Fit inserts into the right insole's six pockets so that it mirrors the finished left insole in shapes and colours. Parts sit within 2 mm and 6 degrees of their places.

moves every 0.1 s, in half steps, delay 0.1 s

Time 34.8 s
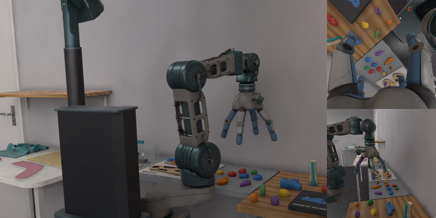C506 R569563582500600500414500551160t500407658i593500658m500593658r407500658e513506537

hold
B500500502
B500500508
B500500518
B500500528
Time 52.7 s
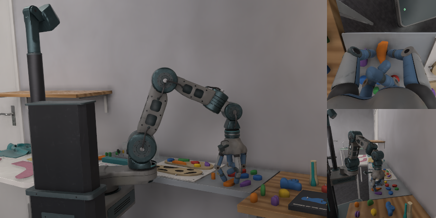C506 R559609606500600500484500599000t500466658i535500658m500477598r516500629e495510601

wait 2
R500500500
hold
Rt500506500i497500501
hold
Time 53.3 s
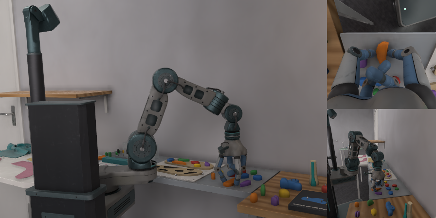C506 R559610606500600500484500599000t500466658i535500658m500477598r516500629e495510601

hold
Ri495500500
Rt500502499i495500499
Rt500503499i493500498
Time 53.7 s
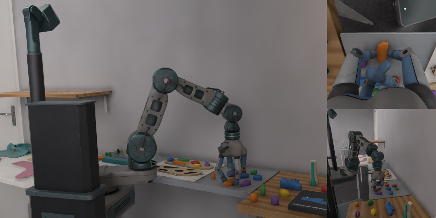C506 R559610606500600500484500599000t500471658i532500659m500477598r516500629e495510601

Rt500504498i493500498
hold
hold
hold
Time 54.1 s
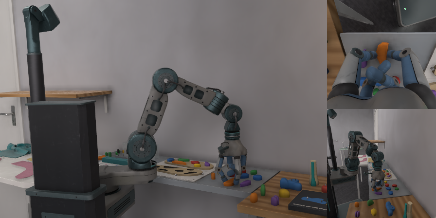C506 R559610606500600500484500599000t500472657i531500659m500477598r516500629e495510601

R500490500t500501500i498500500
R498476504500504500500
R489458512500516500500
R475448526500530500500i496500499
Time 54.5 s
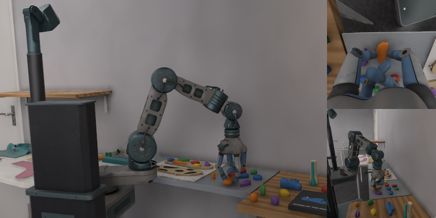C506 R558606606500600500486500599000t500471657i532500659m500477598r516500629e494509601

R454456544500540500500t500502499
R440470559500546500500i497500499
R431486568500550500500
R428496568501550503500
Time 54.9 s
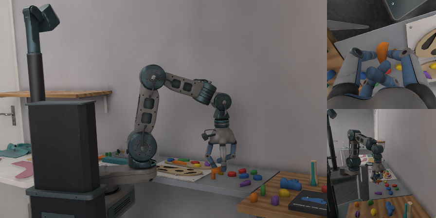C506 R548598616501600500516500599000t500472657i532500659m500477598r516500629e484506605

R426502568501550503500
R426506568500550500500
R426508568500550500500
R426508568501550503500
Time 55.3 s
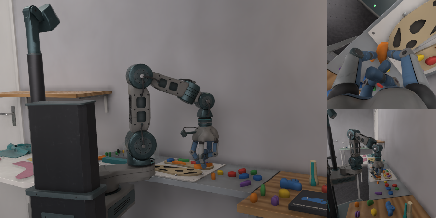C506 R533599630501600500550500587000t500472657i532500659m500477598r516500629e471505611

R425508567501550503500
R425508567500550500500
R422508567500550500500
R423508566502548501500e454504514
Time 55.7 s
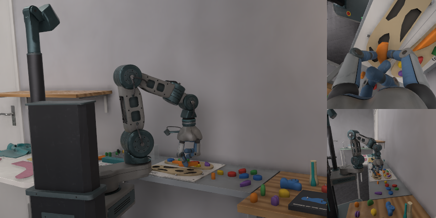C506 R517601644501600500577499563000t500472657i532500659m500477598r516500629e459505616

R430508560501544503500
R439506552501538503500
R456506536500528500500
R473504522500518500500
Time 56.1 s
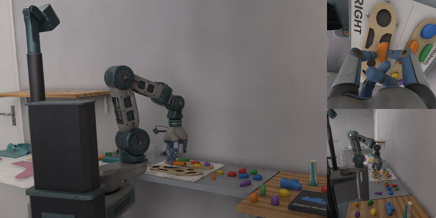C506 R503602656500600500593500538000t500472657i532500659m500477598r516500629e450506620

R488502510
R498500504
R501498498502500501500
R500498500
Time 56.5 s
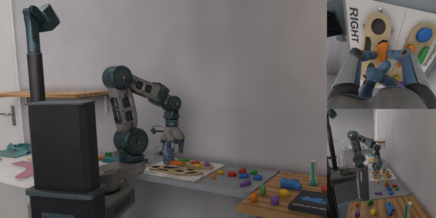C506 R501603658500600500595500532000t500472657i532500659m500477598r516500629e448506621

R500500500
R500502500
R500504500500502500500
R500508500
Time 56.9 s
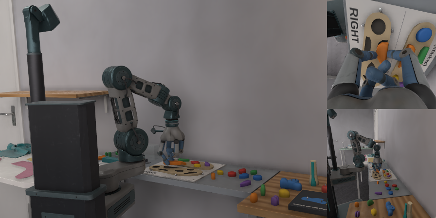C506 R501603658500600500595500532000t500472657i532500659m500477598r516500629e448506621

R500514500500504500500
R500516500
R500512500
R500506500
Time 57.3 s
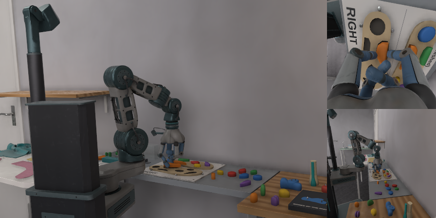C506 R501606658500600500595500530000t500472657i532500659m500477598r516500629e449506622

hold
R500502500
hold
R500500500
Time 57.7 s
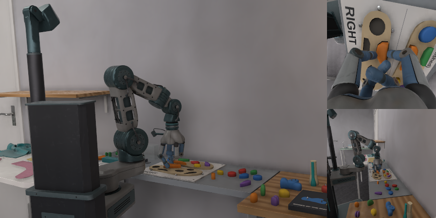C506 R501606658500600500595500530000t500472657i532500659m500477598r516500629e449506622

Rt500499500i502500500
Ri501500500
Rt500499500i501500500
Rt500499500i501500500
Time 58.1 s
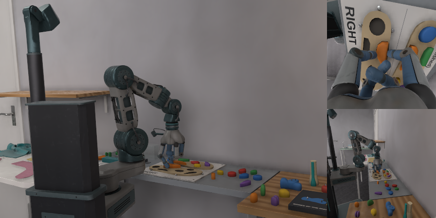C506 R501606658500600500595500530000t500471657i534500660m500477598r516500629e449506622

hold
Rt500499500
Rt500498500
Ri501500500
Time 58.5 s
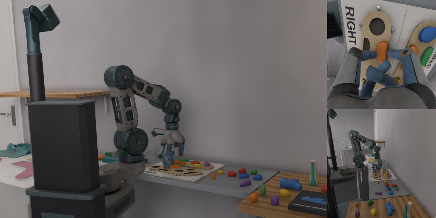C506 R501606658500600500595500530000t500470657i534500660m500477598r516500629e449506622

Rt500498500
Rt500498500
Rt500498500i501500500
Rt500498500
Rt500497500i501500500
hold
R500494500t500498500i502500498
R500482500
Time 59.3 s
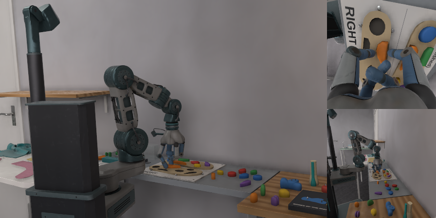C506 R501606658500600500595500530000t500464657i536500660m500477598r516500629e449506622

R514470494500510500500i501500498
R542466484500528500500i500500499
R571474472500544500500
R593488465500554500500
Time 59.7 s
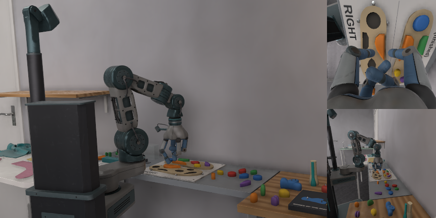C506 R506600656500600500598500518000t500463657i537500658m500477598r516500629e449506621

R601500462500558500500
R604506462500560500500
R603506463498560499500
R602504465499560497500
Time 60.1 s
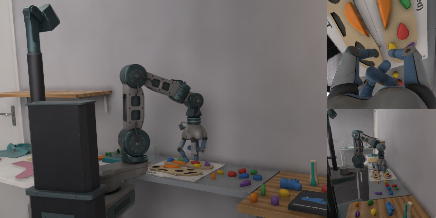C506 R527600648499600500597501475000t500463657i537500657m500477598r516500629e464505625

R601504467499558497500
R601506467501558498500
R602506470501558498500
R601506471501558498500
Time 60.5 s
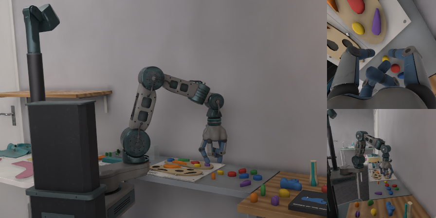C506 R549601641499600500578501437000t500463657i537500657m500477598r516500629e481508627

R595504473499556497500
R587504476498552499500
R570502482501542498500
R547502488501526498500
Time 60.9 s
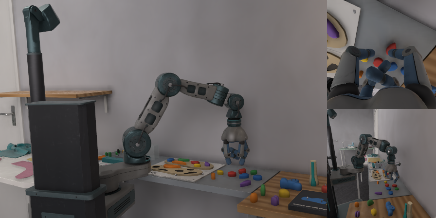C506 R568602636499600500548500412000t500463657i537500657m500477598r516500629e498515626

R524500492499514497500
R510500498
R502500501
hold
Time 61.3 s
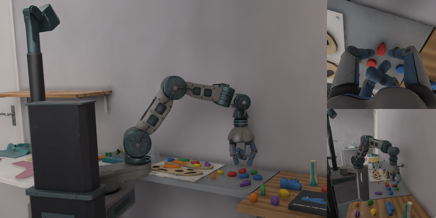C506 R573602634500600500539500408000t500463657i537500657m500477598r516500629e504518625

hold
R499506502500500500500
R499514502500502500500
R499524502
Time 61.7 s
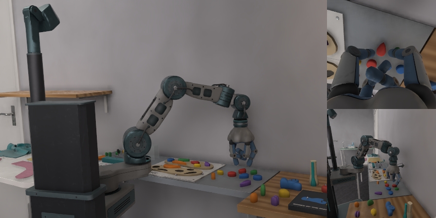C506 R572603635500600500539500408000t500463657i537500657m500477598r516500629e504518625

R497530501500502500500
R498526499
R500518500
hold
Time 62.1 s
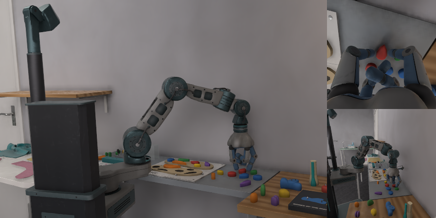C506 R572608635500600500538500408000t500463657i537500657m500477598r516500629e505519625

hold
R500500500
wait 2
Rt500505501i497500501
hold
Rt500505500
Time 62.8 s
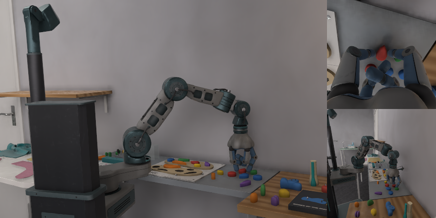C506 R572609635500600500538500408000t500466658i536500658m500477598r516500629e505520625

Ri496500500
Ri495500499
hold
Rt500502499i495500499
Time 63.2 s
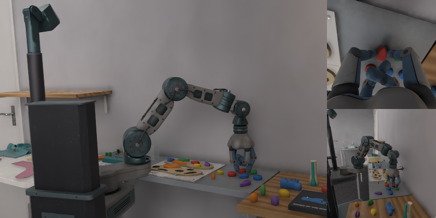C506 R572609635500600500538500408000t500469658i532500658m500477598r516500629e505520625

Ri495500499
Rt500503499i495500499
Rt500504499i494500499
Ri494500498
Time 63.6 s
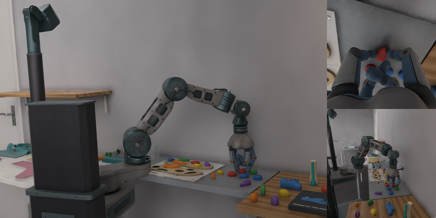C506 R572609635500600500538500408000t500469657i531500658m500477598r516500629e505520625

Ri493500498
hold
R500494500t500499500i499500500
R500484500t500500501
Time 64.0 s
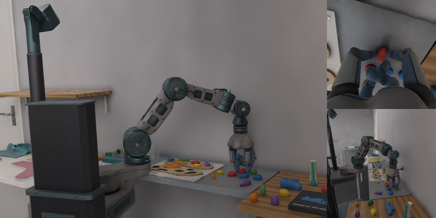C506 R572609635500600500538500408000t500470657i531500658m500477598r516500629e505520625

R488472501500488500500t500501500
R468466501500468500500i498500499
R446468504500450500500
R427480505500440500500
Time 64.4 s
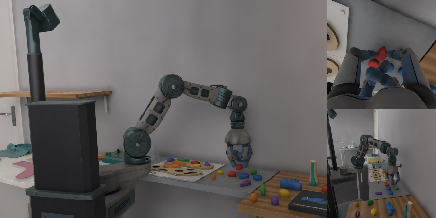C506 R568603635500600500552500414000t500469658i531500659m500477598r516500629e501517625

R418492507500436500500
R414498509499434502500
R413500511499434502500
R415502512499436502500
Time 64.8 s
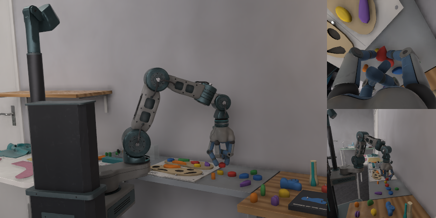C506 R551602636501600500585499447000t500469658i531500658m500477598r516500629e487509625

R412502513499436502500e432482487
R413500515499434502500
R411500515501434503500
R410500516501434503500
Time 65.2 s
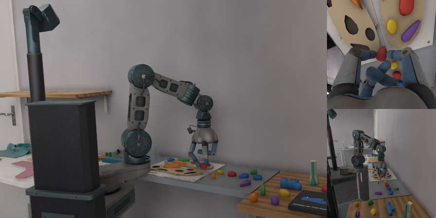C506 R533602639501600500600499491000t500469658i531500658m500477598r516500629e472505623

R415500516499438502500
R424500517499444502500
R439500513499456502500
R460500508499470502500
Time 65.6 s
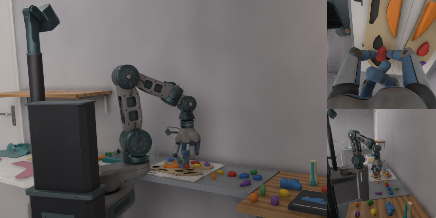C506 R516602643501600500594499534000t500469658i531500658m500477598r516500629e456505619

R478500504499484502500
hold
R497500501
hold
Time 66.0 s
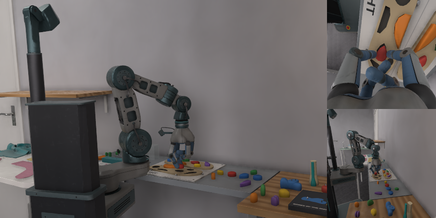C506 R511602643500600500590500543000t500469658i531500658m500477598r516500629e452506617

hold
R500504500
R500508500502498501500
R499514502
R500518500500498500500
